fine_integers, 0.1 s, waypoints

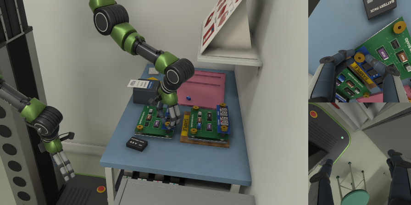R 147 -205 722, 26 -13 -96, 70 -65 28, 126, tips 0 -75 146, 12 74 147, -12 74 147. L 520 -43 873, 7 -6 -100, -72 68 -9, 23, tips 0 21 146, 12 -19 146, -12 -20 146. Base. Camera 601 -958 1503, -13 85 -51, 99 16 2
14678,-20547,72243,26537,11765,2690,12610,0,-7487,14558,1151,7368,14672,-1151,7367,14672,52017,-4343,87319,-12232,28442,-1319,2335,0,2089,14550,1151,-1941,14632,-1152,-1971,14627,0,0,0

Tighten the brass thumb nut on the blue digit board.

14678,-20507,72259,26525,11761,2687,12610,0,-7483,14560,1152,7361,14675,-1151,7361,14675,51998,-4278,87358,-22281,21137,-968,2298,0,2039,14534,1151,-1963,14627,-1152,-1993,14622,0,2,-2
